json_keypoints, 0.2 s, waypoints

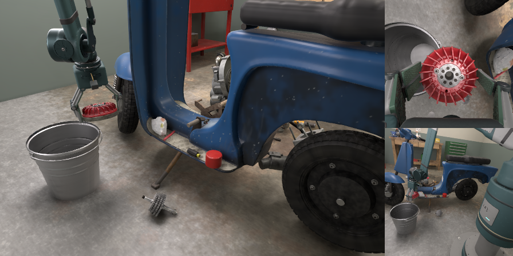R 598 -635 148, 9 -12 -99, -42 -90 7, 144. Camera -339 -145 617, 58 -66 -47, -75 -67 2
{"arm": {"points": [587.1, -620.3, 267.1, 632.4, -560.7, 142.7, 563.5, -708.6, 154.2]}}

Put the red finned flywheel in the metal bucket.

{"arm": {"points": [618.6, -582.9, 270.5, 660.7, -521.6, 148.9, 591.2, -658.9, 153.1]}}
